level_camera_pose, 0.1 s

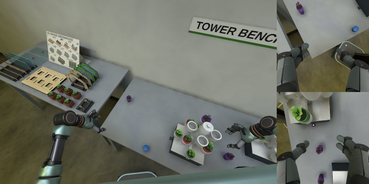R 545 741 220, -25 97 5, 44 7 90, 73, tips 0 -46 145, 12 44 147, -12 44 147. L -235 706 304, 40 87 29, 57 0 -82, 76, tips 0 47 145, 12 -45 147, -12 -46 147. Base. Head -5 52. Camera 1634, 0 79 61, 100 0 0
R636685305475597505544507590073t500500500i500500500m500500500 L441676326540587529557500418076t500500500i500500500m500500500 B500500500 E500500

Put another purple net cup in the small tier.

R644695296482598507558505581074 L441676326541587529557500418076
